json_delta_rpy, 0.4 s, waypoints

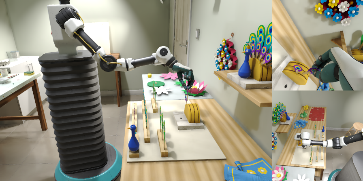R 600 -485 968, -2 -50 -87, 98 -18 8, 0, tips 15 41 124, 24 52 125, 6 52 126, -10 43 55, -22 42 51. Base. Camera 128 -1397 1332, 19 92 -35, 97 -22 -4

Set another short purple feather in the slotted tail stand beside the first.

{"arm": {"position": {"x": -0.5, "y": -0.8, "z": -2.9}, "rotation": {"roll": -3.2, "pitch": 0.6, "yaw": 0.6}, "thumb": {"thumb_x": 1.8, "thumb_y": 17.9, "thumb_z": -7.1}, "index": {"index_x": -3.0, "index_y": -8.6, "index_z": -3.3}, "middle": {"middle_x": -1.0, "middle_y": -9.1, "middle_z": -4.5}, "ring": {"ring_x": -0.2, "ring_y": 0.3, "ring_z": -0.1}, "little": {"little_x": 0.4, "little_y": 0.0, "little_z": -0.1}}, "base": {"forward": -0.1, "left": -0.2, "turn_left": 0.0}}
